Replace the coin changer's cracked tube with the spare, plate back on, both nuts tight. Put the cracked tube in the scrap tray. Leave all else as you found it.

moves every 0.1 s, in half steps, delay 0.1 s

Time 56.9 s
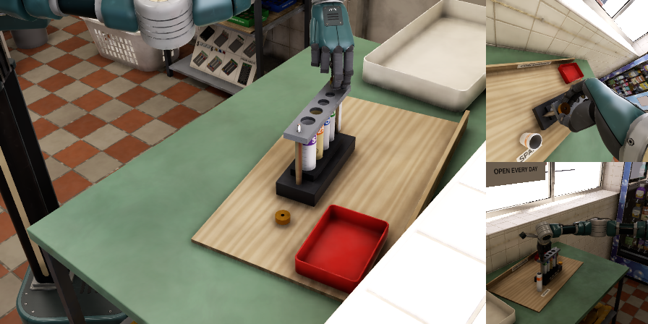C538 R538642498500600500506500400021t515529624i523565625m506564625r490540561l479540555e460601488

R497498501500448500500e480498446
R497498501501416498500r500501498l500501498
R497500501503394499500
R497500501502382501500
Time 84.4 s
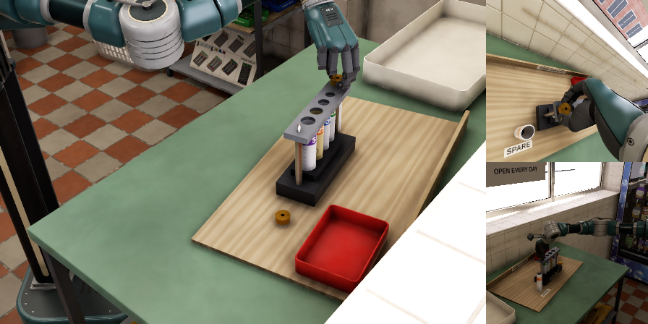C538 R538641498500600500551500414021t516528624i523565625m506565625r490540564l479539558e456604478

R497500501502378501500t499512497i499495499m500494498r500500497e440504413
R497500501502378501500t499514496r500500497l500500498
R497500501503380499500t499515496r500500497l500500498e454498443
R499500502503388499500i499494498l500501498
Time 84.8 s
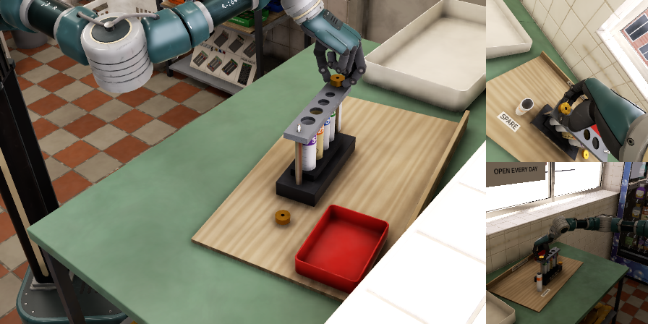C538 R537641498499600499599501489021t517529624i523565625m506565625r490540560l479539554e443604458

R500498500503396499500m500493498r500501497l500501498
R499500502503400499500
R499500502503402499500
R499498502503406499500t499510497i500496499m500495498l500501499
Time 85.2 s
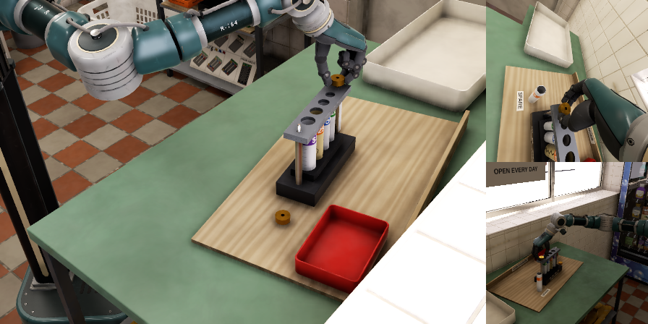C538 R537641498500600499588500548021t517529624i523565625m507565625r490541558l479540553e441605457

R499498502503418499500t500503500i500499500m500499500l500501500e538496544
R498498503503442499500t500499500i500501500m500501500r500500501l500500501
R498498503500488500500t500499500i500501500m500502500
R498500503500534500500t499499500i500502500m500502500
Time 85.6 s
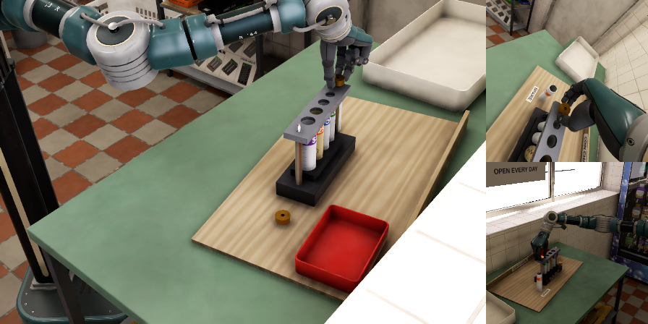C538 R538641498500600500557500582025t518526624i523566625m507566625r490541558l478540553e447605464

R497498501500570500500t499499500i500503500m500503500
R497500501500588500500t499498500m500503500
R498498503498596499500m500503500r500500501l500499501
R499498504498600499500t499498500i500501500r500499504l501499504
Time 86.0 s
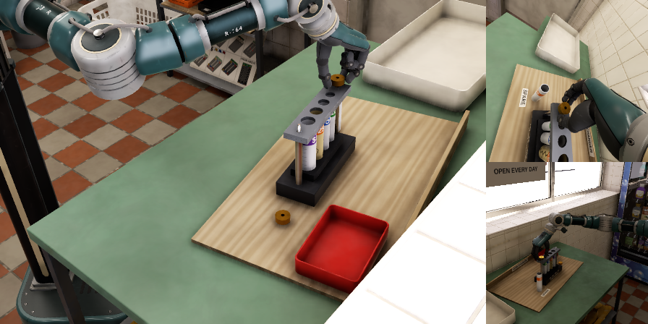C538 R537641498500600500591501541029t517524624i523569625m507569625r490541559l478540553e441605457

R499496504498602499500i500502500
R499498502498608499500t499499500i500502501m500501500r500500504l500500504
R498498503498614499500r500501503l500500502
R498496503498620499500r500500502l500500502
